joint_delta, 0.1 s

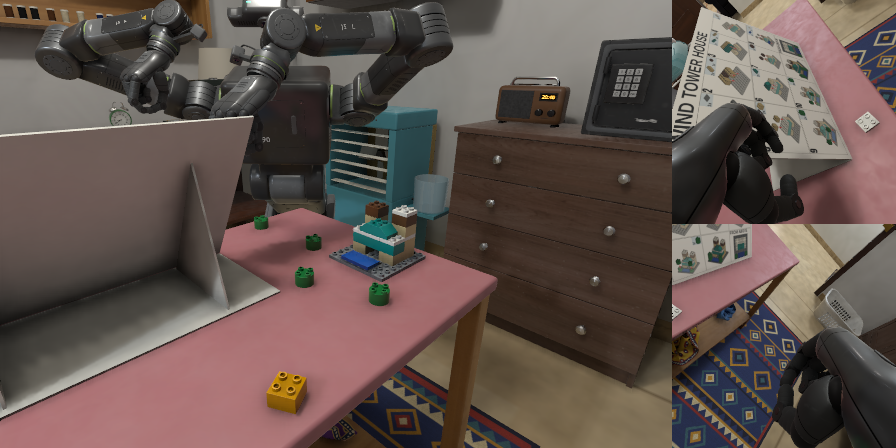R joints 151 60 -83 141 103 -113 107, 357 -240 233, 0 0 -100, 87 -50 0, 0, tips 17 41 104, 19 53 106, 6 44 66, -10 42 59, -22 40 54. L joints 139 26 -106 96 96 -55 37, 578 10 183, -1 0 -100, -81 58 1, 14, tips 17 -26 107, 17 -68 108, 6 -44 74, -10 -40 66, -21 -39 60. Torso joints 102. Base. Camera 1223 198 317, -93 -3 -36, -3 100 0

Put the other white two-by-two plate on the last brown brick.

R501500501499501500500500t503511494i503490493m500500497r500501498l500501499 L498396511440487486573501t500500500i500501500m500500500r500500499l500500500 B500500500
